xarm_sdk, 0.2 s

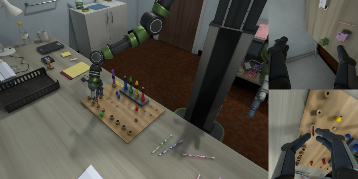R 600 -472 93, 0 0 -100, -94 -35 0, 12, tips 0 -15 146, 12 14 147, -12 14 147. L 546 222 406, 86 0 -51, -51 0 -86, 126, tips 0 75 145, 12 -74 147, -12 -74 147. Base. Camera 1047 142 775, -60 -46 -65, -60 80 -1
right.set_servo_cartesian([599.6, -472.1, 93.1, -179.7, 0.0, -69.8])
right.set_gripper_position(79)
right.move_thumb(0.0, -15.1, 145.6)
right.move_index(11.5, 13.8, 147.1)
right.move_middle(-11.5, 13.7, 147.0)
left.set_servo_cartesian([545.5, 221.7, 405.8, -120.8, 0.0, -89.9])
left.set_gripper_position(850)
left.move_thumb(0.0, 75.2, 145.4)
left.move_index(11.5, -74.1, 146.5)
left.move_middle(-11.5, -74.1, 146.5)
base.move(0.0, 0.0, 0.0)

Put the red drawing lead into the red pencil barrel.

right.set_servo_cartesian([599.5, -471.9, 93.1, -179.8, 0.0, -69.8])
right.set_gripper_position(16)
right.move_thumb(0.0, -10.1, 145.6)
right.move_index(11.5, 7.8, 147.1)
right.move_middle(-11.5, 7.7, 147.0)
left.set_servo_cartesian([545.6, 221.5, 405.8, -120.8, 0.0, -89.9])
base.move(0.2, 0.0, 0.0)
